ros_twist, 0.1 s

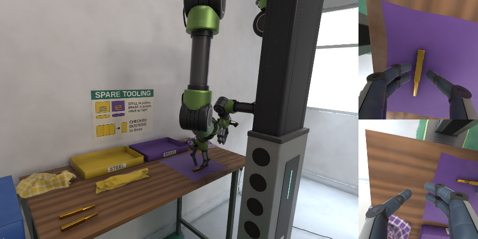R 304 -251 963, 0 0 -100, -26 97 0, 25, tips 0 -21 145, 12 20 146, -12 20 147. L 290 -34 873, 0 -1 -100, 100 5 0, 27, tips 0 23 146, 12 -21 146, -12 -22 146. Base. Camera -430 777 1344, 73 -66 -21, -66 -75 4

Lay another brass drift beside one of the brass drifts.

right_twist: {linear: {x: 0.000, y: 0.000, z: 0.000}, angular: {x: 0.00, y: 0.00, z: 0.00}}
right_gripper: {position: 0.025}
right_thumb: {thumb_x: 0.000, thumb_y: 0.000, thumb_z: 0.000}
right_index: {index_x: 0.000, index_y: 0.000, index_z: 0.000}
right_middle: {middle_x: 0.000, middle_y: 0.000, middle_z: 0.000}
left_twist: {linear: {x: 0.004, y: 0.066, z: 0.063}, angular: {x: 0.00, y: 0.00, z: 0.40}}
left_gripper: {position: 0.028}
left_thumb: {thumb_x: 0.000, thumb_y: 0.000, thumb_z: 0.000}
left_index: {index_x: 0.000, index_y: 0.000, index_z: 0.000}
left_middle: {middle_x: 0.000, middle_y: 0.000, middle_z: 0.000}
cmd_vel: {linear: {x: 0.000, y: 0.000}, angular: {z: 0.00}}
